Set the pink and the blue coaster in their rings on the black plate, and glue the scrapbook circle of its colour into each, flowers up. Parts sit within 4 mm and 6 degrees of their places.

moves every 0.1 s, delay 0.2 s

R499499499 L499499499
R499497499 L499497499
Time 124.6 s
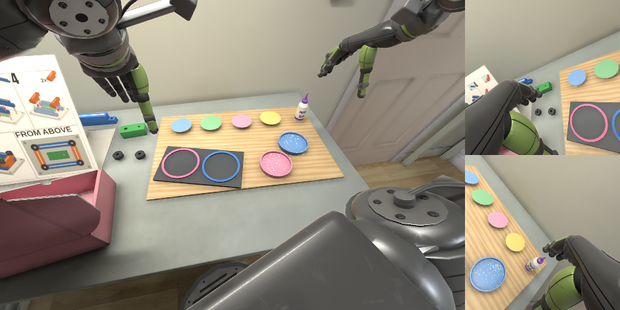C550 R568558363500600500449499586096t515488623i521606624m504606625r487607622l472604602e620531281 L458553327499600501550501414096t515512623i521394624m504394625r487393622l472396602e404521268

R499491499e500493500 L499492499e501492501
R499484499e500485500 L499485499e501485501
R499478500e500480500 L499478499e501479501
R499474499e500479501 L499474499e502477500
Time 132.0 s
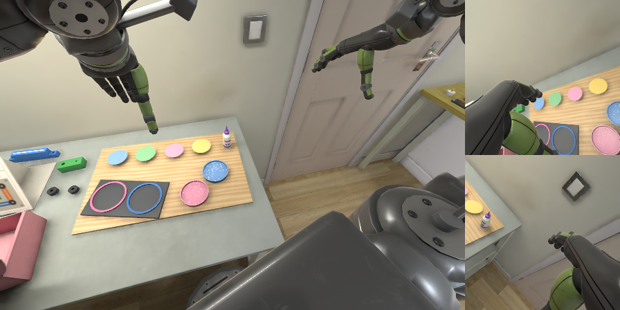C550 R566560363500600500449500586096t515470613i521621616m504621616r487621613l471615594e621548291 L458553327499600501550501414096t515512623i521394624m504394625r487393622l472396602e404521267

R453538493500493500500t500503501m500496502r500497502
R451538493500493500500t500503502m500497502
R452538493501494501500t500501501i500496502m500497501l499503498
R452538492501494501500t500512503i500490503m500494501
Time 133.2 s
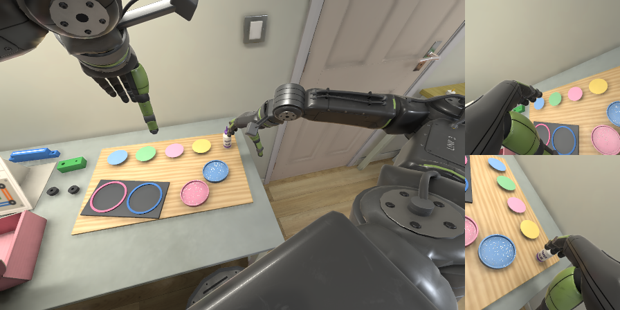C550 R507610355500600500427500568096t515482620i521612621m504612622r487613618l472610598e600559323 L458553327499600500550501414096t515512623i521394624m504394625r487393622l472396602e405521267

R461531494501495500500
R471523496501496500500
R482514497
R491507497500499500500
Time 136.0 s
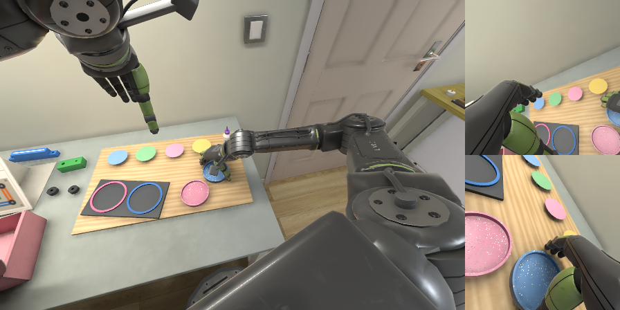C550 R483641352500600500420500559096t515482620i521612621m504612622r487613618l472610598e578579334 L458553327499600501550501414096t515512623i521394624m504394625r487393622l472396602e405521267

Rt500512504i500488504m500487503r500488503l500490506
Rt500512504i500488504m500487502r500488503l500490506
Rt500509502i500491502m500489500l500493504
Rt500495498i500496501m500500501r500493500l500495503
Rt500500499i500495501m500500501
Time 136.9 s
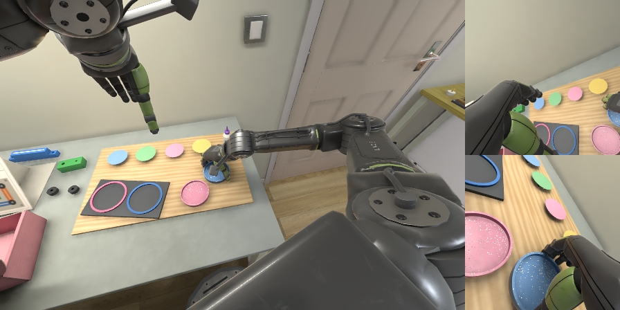C550 R483641352500600500420500559096t515488622i521599625m504601626r488596621l472597606e578579334 L458553327499600500550501414096t515512623i521394624m504394625r487393622l472396602e405521267

Rt500514504i500489501m500493500r500493500l500494502
hold
R500499499t500515504r500498501
R500499499t500515504r500498501
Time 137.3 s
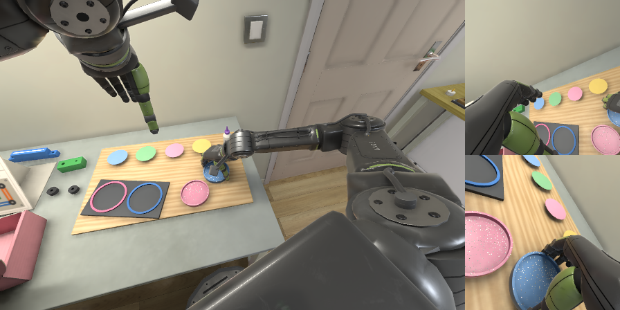C550 R483641352500600500420500559095t515489623i521598625m504599626r488595621l472594607e578579334 L458553327499600501550501414096t515512623i521394624m504394625r487393622l472396602e405521267

R500497499
R500493499r500499500
R500486499e502492502
R498480498e501490503
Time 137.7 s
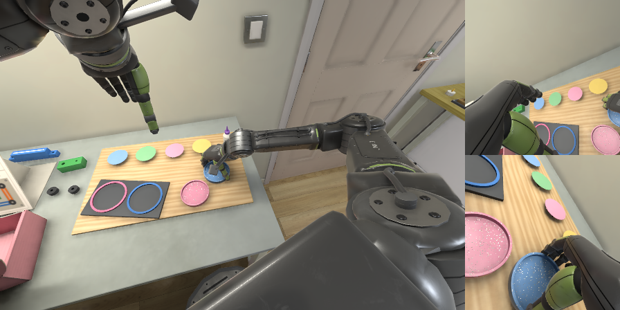C550 R483641352501600500420501559094t515488623i521597625m504598626r487593622l472590608e579578334 L458553327499600500550501414096t515512623i521394624m504394625r487393622l472396602e405521267

R492479495501501501500e493493505
R483482491500503500500e485500507
R470488486500505500500e470508510
R459493482500506500500
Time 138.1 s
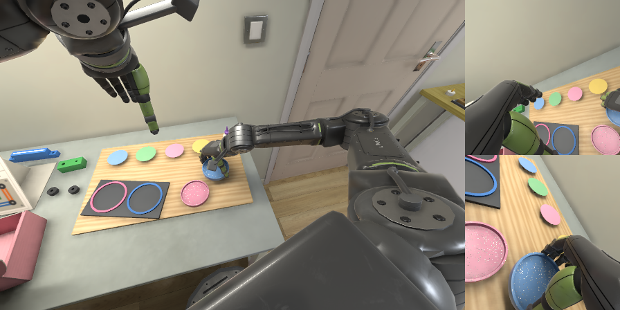C550 R482634352500600500420500560094t515488623i521597625m504598626r487593622l472590608e578575335 L458553326499600501550501414096t515512623i521394624m504394625r487393622l472396602e405521267

R453497479501508500500
R449498477501509500500
R448499476500509500500e437514501
R448499476500509500500e437511496
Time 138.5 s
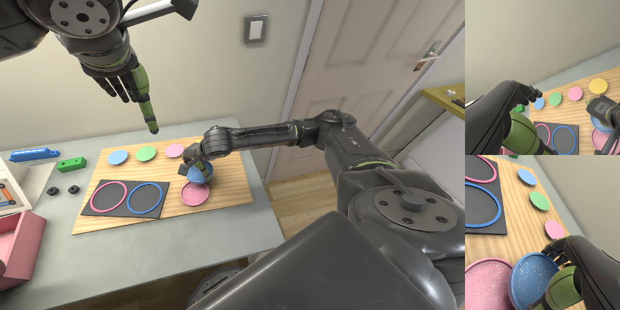C550 R466631345500600500426500567094t515488623i521597625m504598626r487593622l472590608e561581339 L458553327499600500550501414096t515512623i521394624m504394625r487393622l472396602e405521267

R448499476501509500500e437509491
R450500476501509500500e439507486
R456500479500507500500e448504484
R464499483500506500500e459501485
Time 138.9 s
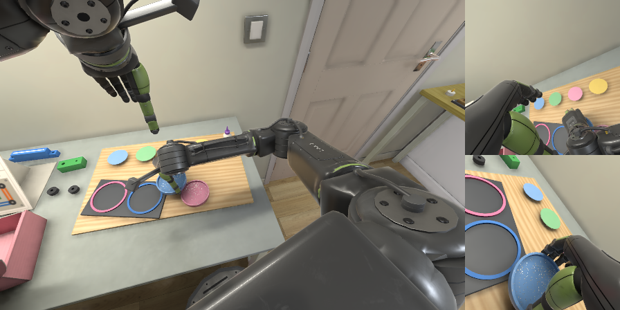C550 R441631333500600500438500578094t515488623i521597625m504598626r487593622l472590608e527587336 L458553326499600500550501414096t515512623i521394624m504394625r487393622l472396602e406521267

R475499489501504501500i499492501r501499500
R486499493501502501500
R495498496
R499498498
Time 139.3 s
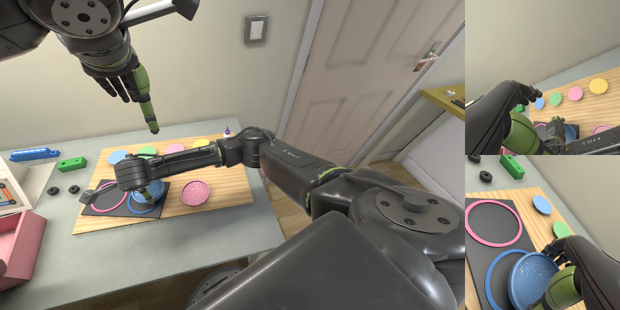C550 R428632327500600500444500583094t515488623i521597625m504598626r487593622l472590608e516587331 L458553326499600501550501414096t515512623i521394624m504394625r487393622l472396602e406521268

hold
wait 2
R501499499500501500500
R500500499
R499502498499500499500
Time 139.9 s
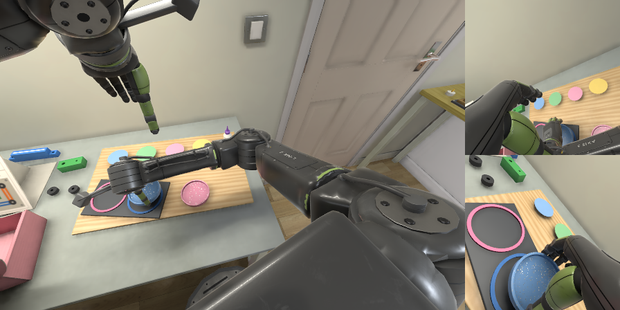C550 R426632327500600500444500583094t515488623i521597625m504598626r488594622l472590608e514587330 L458553326499600501550501414096t515512623i521394624m504394625r487393622l472396602e406521267

R497506497
R495509496499500498500 L501499499
R496510495499500498500
R498508497
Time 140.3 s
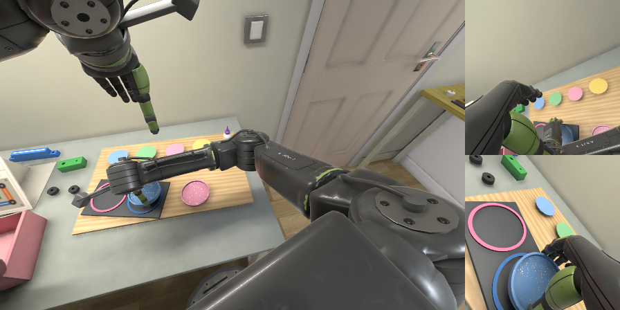C550 R425633326501600499445501583094t515488623i521597625m504598626r488594622l472590608e513588329 L458553326499600501550501414096t515512623i521394624m504394625r487393622l472396602e406521267

R500506499
R500505499
R501504499
R501502499
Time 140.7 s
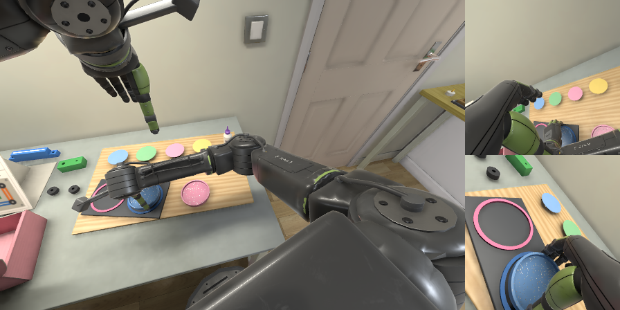C550 R424638325503600498445503583094t515488623i521597625m504598626r488594622l472590608e511590327 L458553326499600501550501414096t515512623i521394624m504394625r487393622l472396602e406521267

hold
hold
Rt500508502i499496500m500497500r500499500
Rt500499500i500499500m500500501r500499500
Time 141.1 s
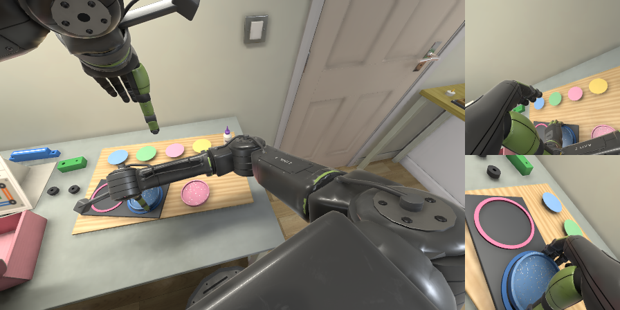C550 R424638325502600499445502583094t515488623i521597625m504598625r488594622l472590608e511590327 L458553327499600501550501414096t515512623i521394624m504394625r487393622l472396602e406521268

R501501499t500498499i500502500m500502500r500502500l500502500
Rt500497498i500504500m500505500r500505500l500504499
R501501499499500499500t500492495i500513497m500514497r500517498l500513494
Rt500492496i500513496m500517496r500517497l500518490
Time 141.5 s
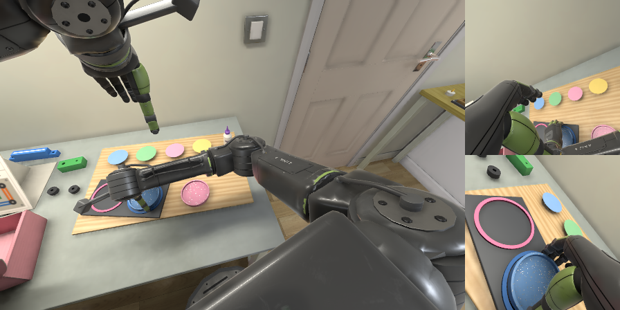C550 R424638325502600499445502583096t515486622i521599625m504599625r488594622l472592608e511590327 L458553327499600501550501414096t515512623i521394624m504394625r487393622l472396602e406521268

Rt500497499m500510497
Ri500503498m500503499r500505498
Rt500503501m500499500l500502498
hold
